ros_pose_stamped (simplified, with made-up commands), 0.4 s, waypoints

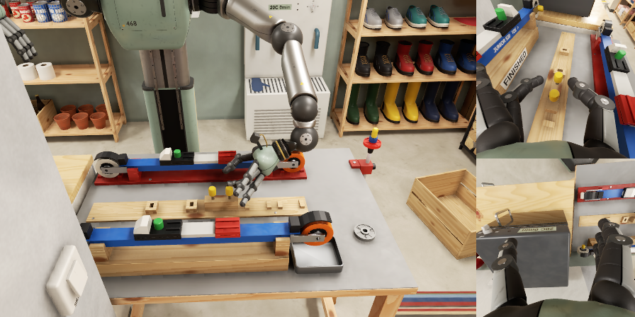R 504 -318 450, 0 0 -100, 0 100 0, 126, tips 0 -75 145, 23 74 147, 0 74 147, -23 74 147. L 653 268 131, 13 -90 -42, -99 -15 1, 39, tips 0 29 145, 23 -102 129, 0 -28 146, -23 -100 132. Base. Camera 1441 266 768, -81 3 -59, 4 100 -2
right_pose: {position: {x: 0.5044, y: -0.3181, z: 0.4495}, orientation: {x: 0.000, y: -1.000, z: 0.000, w: 0.001}}
right_gripper: {position: 0.1261}
right_thumb: {thumb_x: 0.0000, thumb_y: -0.0753, thumb_z: 0.1451}
right_index: {index_x: 0.0230, index_y: 0.0736, index_z: 0.1467}
right_middle: {middle_x: 0.0000, middle_y: 0.0736, middle_z: 0.1467}
right_ring: {ring_x: -0.0230, ring_y: 0.0736, ring_z: 0.1467}
left_pose: {position: {x: 0.6527, y: 0.2679, z: 0.1313}, orientation: {x: 0.642, y: -0.547, z: 0.405, w: 0.353}}
left_gripper: {position: 0.0392}
left_thumb: {thumb_x: 0.0000, thumb_y: 0.0294, thumb_z: 0.1451}
left_index: {index_x: 0.0230, index_y: -0.1025, index_z: 0.1292}
left_middle: {middle_x: 0.0000, middle_y: -0.0275, middle_z: 0.1464}
left_ring: {ring_x: -0.0230, ring_y: -0.0999, ring_z: 0.1316}
base: {forward: 0.0000, left: 0.0000, turn_left: 0.000}

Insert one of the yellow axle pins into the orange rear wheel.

right_pose: {position: {x: 0.5034, y: -0.3179, z: 0.4500}, orientation: {x: 0.000, y: -1.000, z: 0.000, w: 0.001}}
left_pose: {position: {x: 0.6527, y: 0.2684, z: 0.1174}, orientation: {x: 0.641, y: -0.546, z: 0.409, w: 0.351}}
left_gripper: {position: 0.0399}
left_thumb: {thumb_x: 0.0000, thumb_y: 0.0286, thumb_z: 0.1451}
left_index: {index_x: 0.0230, index_y: -0.1026, index_z: 0.1287}
left_middle: {middle_x: 0.0000, middle_y: -0.0279, middle_z: 0.1467}
left_ring: {ring_x: -0.0230, ring_y: -0.1034, ring_z: 0.1283}
base: {forward: -0.0001, left: -0.0001, turn_left: 0.000}
